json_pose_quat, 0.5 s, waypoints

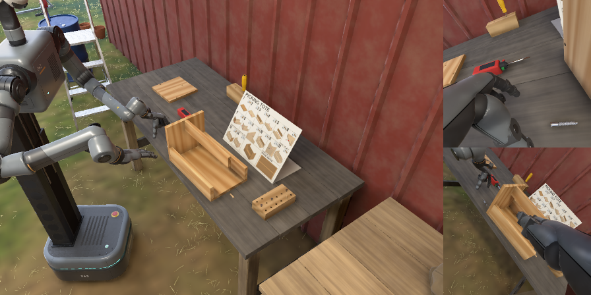R 483 -348 1087, 1 0 -100, 57 82 0, 28, tips 58 103 74, 33 143 97, 6 153 102, -22 144 97. L 510 186 858, 12 -20 -97, -61 -79 9, 63, tips 17 9 123, 28 -98 125, 6 -44 75, -13 -40 67. Base. Camera 824 -1329 2048, 0 76 -66, 100 -2 -1
{"right": {"position": [0.483, -0.348, 1.087], "rotation": [0.004, 0.300, 0.954, -0.001], "gripper": 0.028, "thumb": [0.058, 0.103, 0.074], "index": [0.033, 0.143, 0.097], "middle": [0.006, 0.153, 0.102], "ring": [-0.022, 0.144, 0.097]}, "left": {"position": [0.510, 0.186, 0.858], "rotation": [0.078, 0.941, -0.316, 0.091], "gripper": 0.063, "thumb": [0.017, 0.009, 0.123], "index": [0.028, -0.098, 0.125], "middle": [0.006, -0.044, 0.075], "ring": [-0.013, -0.040, 0.067]}, "base": [0.000, 0.000, 0.000]}

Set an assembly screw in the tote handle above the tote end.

{"right": {"position": [0.483, -0.349, 1.085], "rotation": [0.004, 0.300, 0.954, 0.000], "thumb": [0.058, 0.103, 0.073], "index": [0.033, 0.143, 0.096]}, "left": {"position": [0.542, 0.143, 0.818], "rotation": [0.078, 0.941, -0.317, 0.091], "gripper": 0.041, "thumb": [0.017, -0.004, 0.123], "index": [0.026, -0.076, 0.109], "ring": [-0.013, -0.040, 0.066]}}
